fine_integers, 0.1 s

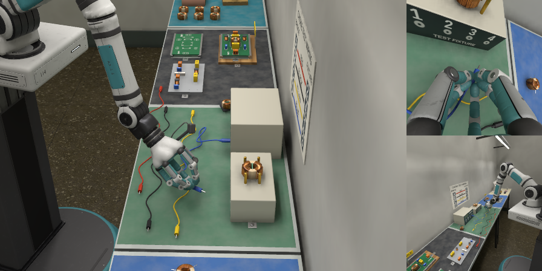R 678 -145 70, 71 -10 -69, -35 -91 -22, 11, tips 0 -13 145, 10 -3 145, 7 11 145, -7 12 145, -12 -5 145. Base. Camera 1148 -1272 1037, -30 78 -55, 94 35 -1
67760,-14535,7019,-27552,6438,-12009,1081,0,-1345,14542,1046,-329,14494,720,1069,14477,-730,1180,14535,-1212,-489,14526,0,0,0

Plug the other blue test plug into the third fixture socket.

67814,-14475,6941,-27373,3633,-11554,735,0,-1291,14453,958,-319,14407,618,866,14473,-630,880,14435,-1069,-314,14422,18,8,0
